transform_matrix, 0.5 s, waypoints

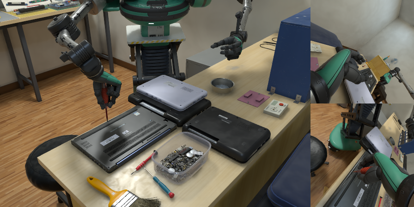R 528 -230 89, 16 -6 -98, -74 65 -16, 9, tips 15 33 124, 25 58 125, 6 56 125, -10 43 56, -22 42 51. L 363 212 207, 37 -93 -2, -93 -36 -3, 42, tips 15 -18 124, 23 -75 126, 6 -75 125, -10 -40 66, -21 -39 60. Base. Camera 1373 -137 584, -85 8 -51, 11 99 -2
right matrix: -0.650 -0.742 0.165 0.528 -0.757 0.651 -0.056 -0.230 -0.066 -0.161 -0.985 0.089; gripper: 0.009; thumb: 0.015 0.033 0.124; index: 0.025 0.058 0.125; middle: 0.006 0.056 0.125; ring: -0.010 0.043 0.056; little: -0.022 0.042 0.051
left matrix: -0.023 -0.931 0.365 0.363 -0.031 -0.364 -0.931 0.212 0.999 -0.032 -0.020 0.207; gripper: 0.042; thumb: 0.015 -0.018 0.124; index: 0.023 -0.075 0.126; middle: 0.006 -0.075 0.125; ring: -0.010 -0.040 0.066; little: -0.021 -0.039 0.060
base: 0.000 0.000 0.000

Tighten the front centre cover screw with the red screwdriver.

right matrix: -0.991 -0.104 0.081 0.529 -0.116 0.981 -0.156 -0.231 -0.063 -0.164 -0.984 0.085; gripper: 0.001; thumb: 0.018 0.049 0.119; index: 0.022 0.049 0.122; middle: 0.006 0.053 0.124; ring: -0.010 0.044 0.056; little: -0.021 0.042 0.050
left matrix: -0.022 -0.931 0.365 0.363 -0.031 -0.364 -0.931 0.211 0.999 -0.032 -0.021 0.207; thumb: 0.015 -0.018 0.125; ring: -0.010 -0.041 0.066
